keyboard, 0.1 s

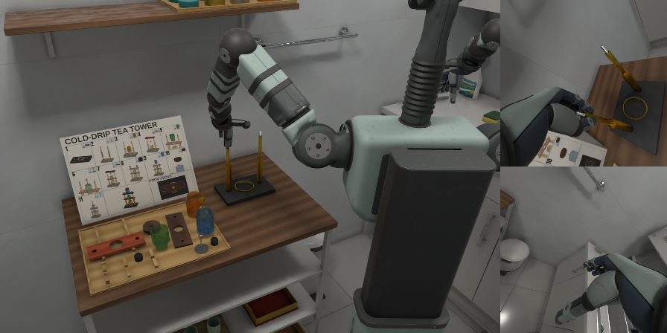R 611 451 1177, 0 100 0, 1 0 100, 81, tips 13 -10 103, 18 89 104, 3 90 105, -11 90 102. L -76 661 1233, -1 100 -1, -3 -1 -100, 3, tips 14 -32 104, 20 -48 105, 4 -47 104, -8 -36 47. Base. Camera 879, 0 52 85, 100 0 0

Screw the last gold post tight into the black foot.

L> w1 e11 x3
